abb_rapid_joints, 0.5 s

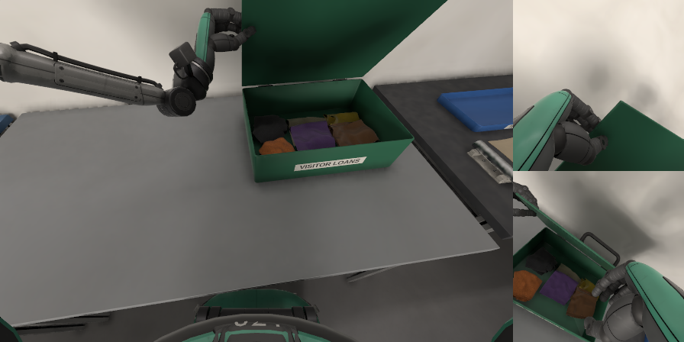R joints 147 50 -106 92 106 -87 33, 503 -217 425, -15 -2 -99, 98 14 -15, 31, tips 15 24 124, 21 70 126, 4 70 125, -13 71 122, -28 73 109. L joints 123 35 -136 107 137 60 31, 616 15 328, 50 -87 -3, -71 -39 -58, 0, tips 14 -40 123, 18 -54 125, 3 -55 124, -13 -56 122, -28 -53 109. Torso joints 233. Base. Head 0 46. Camera 139 -1 475, 59 0 -81, 0 -100 0
T_ROB_R: MoveAbsJ [146.6,50.4,-106.0,91.6,106.0,-87.1,32.5], vmax, fine, tool0;
T_ROB_R: g_MoveTo 31.0;
T_ROB_R: Set_thumb [15.0,23.8,124.0];
T_ROB_R: Set_index [20.8,69.8,125.6];
T_ROB_R: Set_middle [4.0,69.9,125.0];
T_ROB_R: Set_ring [-12.6,70.8,121.5];
T_ROB_R: Set_little [-27.8,72.6,108.7];
T_ROB_L: MoveAbsJ [123.1,35.0,-135.8,106.8,136.9,60.4,30.6], vmax, fine, tool0;
T_ROB_L: g_MoveTo 0.0;
T_ROB_L: Set_thumb [14.1,-39.9,123.1];
T_ROB_L: Set_index [18.0,-54.2,124.5];
T_ROB_L: Set_middle [3.5,-55.2,123.9];
T_ROB_L: Set_ring [-12.9,-55.6,122.1];
T_ROB_L: Set_little [-27.9,-53.5,109.0];
Set_torso [233.3];
Set_base [0.0,0.0,0.0];
Set_head [0.0,45.7];

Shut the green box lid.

T_ROB_R: MoveAbsJ [146.7,50.3,-106.0,91.6,106.0,-87.2,32.6], vmax, fine, tool0;
T_ROB_R: g_MoveTo 31.4;
T_ROB_R: Set_thumb [15.1,23.5,124.1];
T_ROB_R: Set_index [20.8,69.6,125.6];
T_ROB_R: Set_middle [4.0,69.6,125.0];
T_ROB_R: Set_ring [-12.6,71.2,121.6];
T_ROB_R: Set_little [-27.8,72.4,108.7];
T_ROB_L: MoveAbsJ [118.2,36.8,-133.4,107.7,130.6,64.3,27.0], vmax, fine, tool0;
T_ROB_L: Set_thumb [19.3,-66.7,110.0];
T_ROB_L: Set_index [19.7,-37.2,116.5];
T_ROB_L: Set_middle [4.7,-50.4,121.8];
T_ROB_L: Set_ring [-12.2,-53.6,121.1];
T_ROB_L: Set_little [-27.9,-53.4,109.0];
Set_torso [232.2];
Set_base [0.2,-0.2,0.0];
Set_head [0.0,45.6];
